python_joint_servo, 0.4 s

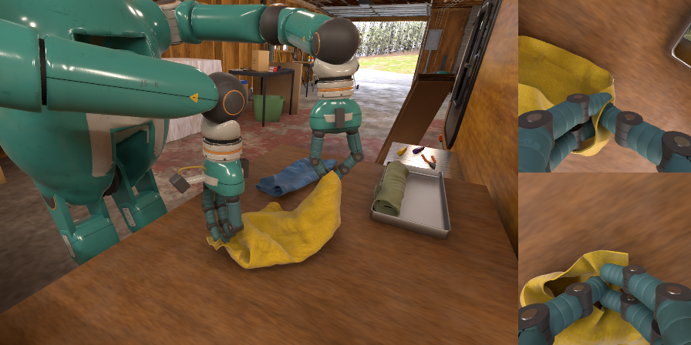R joints 81 39 -79 90 81 -79 -90, 465 -77 835, -1 0 -100, -92 38 1, 0, tips 0 -7 145, 12 5 147, -12 2 146. L joints 94 35 -81 64 -92 76 79, 599 94 917, 14 0 -99, 86 49 12, 0, tips 0 3 142, 12 -1 143, -12 -7 145. Torso joints 481. Base. Camera 725 -394 1138, -47 78 -41, 85 53 3
right.servo_j([1.420, 0.674, -1.374, 1.564, 1.416, -1.379, -1.563])
right.gripper.move(0.000)
right.move_thumb(0.000, -0.007, 0.145)
right.move_index(0.012, 0.005, 0.147)
right.move_middle(-0.012, 0.002, 0.146)
left.servo_j([1.634, 0.608, -1.422, 1.125, -1.604, 1.331, 1.381])
left.gripper.move(0.000)
left.move_thumb(0.000, 0.003, 0.142)
left.move_index(0.012, -0.001, 0.143)
left.move_middle(-0.012, -0.007, 0.145)
torso.move(0.481)
base.move(0.000, 0.000, 0.000)

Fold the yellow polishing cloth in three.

right.move_thumb(0.000, 0.022, 0.127)
right.move_index(0.012, -0.018, 0.134)
right.move_middle(-0.012, -0.018, 0.134)
left.servo_j([1.625, 0.600, -1.426, 1.118, -1.609, 1.320, 1.380])
left.gripper.move(0.031)
left.move_thumb(0.000, 0.024, 0.145)
left.move_index(0.012, -0.023, 0.147)
left.move_middle(-0.012, -0.022, 0.147)
